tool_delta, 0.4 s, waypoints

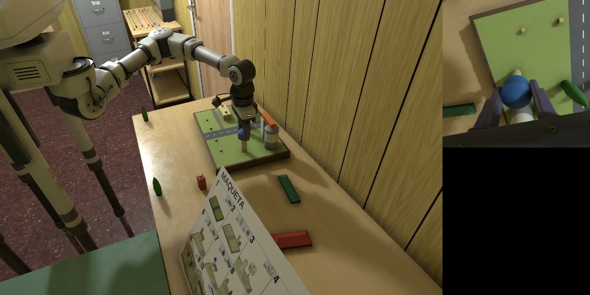R 35 573 792, 0 100 0, -27 0 96, 41. Base. Camera 686, -5 62 78, 100 8 0

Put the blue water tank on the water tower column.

R500500505500500500515 B500500500
